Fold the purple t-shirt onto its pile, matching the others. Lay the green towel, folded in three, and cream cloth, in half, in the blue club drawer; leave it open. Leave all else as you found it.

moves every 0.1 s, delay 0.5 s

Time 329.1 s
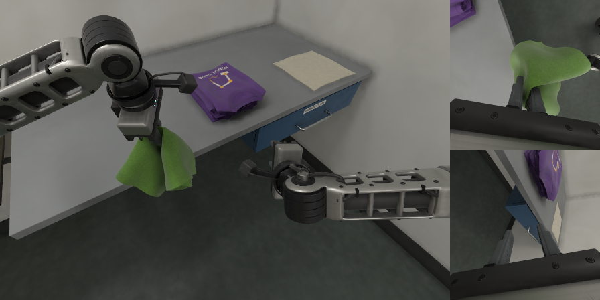C548 R530601340499550586499414550043e600556284 L464581332500597524500524403009e400546290 E500549

B490501469
B493500479
R499500501 L499500500 B496500489
R499500501 B500500493
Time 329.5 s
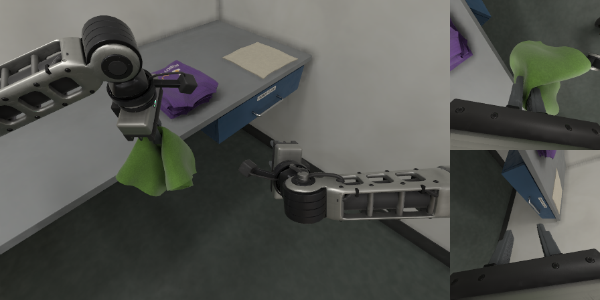C548 R530601340499550586499414550043e600556285 L464581332500597524500524403009e400546290 E500549

B503500488
B506500477
B508499464
R501500500 L501500500 B511499453
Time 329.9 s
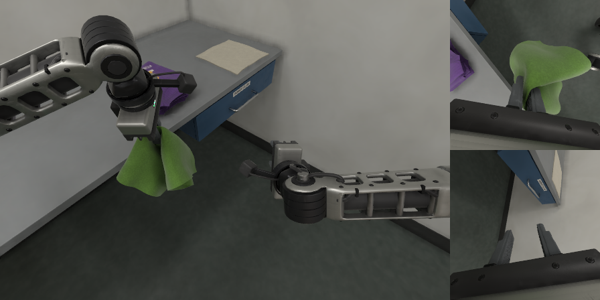C548 R530601340499550586499414550043e600556285 L464581332500597524500524403009e400546290 E500549

B513499444
R501500500 B515499436
L501500500 B517499430
B518499425
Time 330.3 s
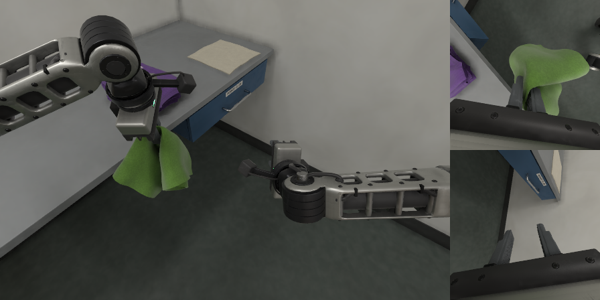C548 R530601340499550586499414550043e601556284 L463581332500597524500524403009e401546292 E500549

B518499423
B518499422
L500499500 B518499424
B517499428
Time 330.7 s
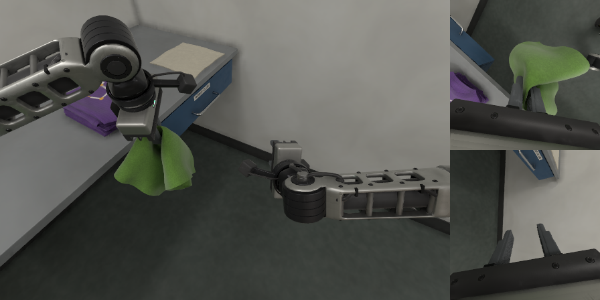C548 R530601340499550586499414550043e600556285 L464581332500597524500524403009e400546289 E500549

B516499433
B514499440
B512499448
B510499458
